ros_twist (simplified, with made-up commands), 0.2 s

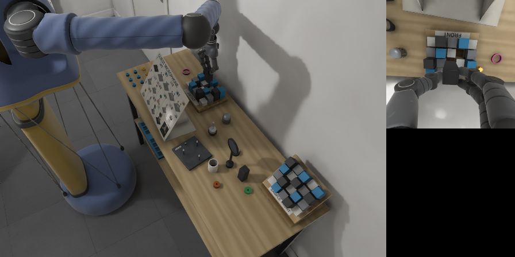R 832 -132 203, 0 1 -100, -10 99 1, 30, tips 0 -27 176, 15 25 178, -15 26 178. Base. Camera 246 -1257 1296, 24 56 -79, 92 -40 0

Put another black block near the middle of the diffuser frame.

twist: {linear: {x: 0.005, y: 0.008, z: -0.031}, angular: {x: 0.00, y: 0.00, z: 0.00}}
gripper: {position: 0.015}
thumb: {thumb_x: 0.000, thumb_y: 0.000, thumb_z: 0.000}
index: {index_x: 0.000, index_y: 0.000, index_z: 0.000}
middle: {middle_x: 0.000, middle_y: 0.000, middle_z: 0.000}
cmd_vel: {linear: {x: 0.000, y: 0.000}, angular: {z: 0.00}}
